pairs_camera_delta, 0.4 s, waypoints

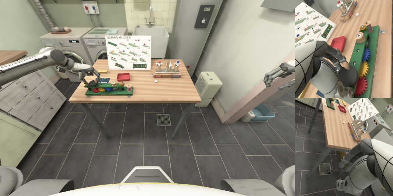R 615 -61 472, 0 67 75, -82 -42 38, 29, tips 15 28 134, 25 73 135, 7 73 135, -11 43 71. L -367 -109 665, 4 69 72, -76 49 -42, 49, tips 13 -17 134, 28 -82 135, 7 -82 135, -11 -46 60. Base. Head 0 48. Camera 515, 0 -67 -75

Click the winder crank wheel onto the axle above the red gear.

R: position x=+0 y=+0 z=+0 grip=+1 thumb thumb_x=+0 thumb_y=-1 thumb_z=+0 middle middle_x=+0 middle_y=+0 middle_z=+0 ring ring_x=+0 ring_y=+0 ring_z=+0 | L: position x=+0 y=+0 z=+1 grip=+14 thumb thumb_x=-1 thumb_y=+7 thumb_z=-1 index index_x=-1 index_y=-9 index_z=+0 middle middle_x=+0 middle_y=-9 middle_z=+0 ring ring_x=+0 ring_y=+1 ring_z=+4 | base forward=+0 left=+0 turn_left=+0.0 | head pan=-0.1 tilt=+0.0
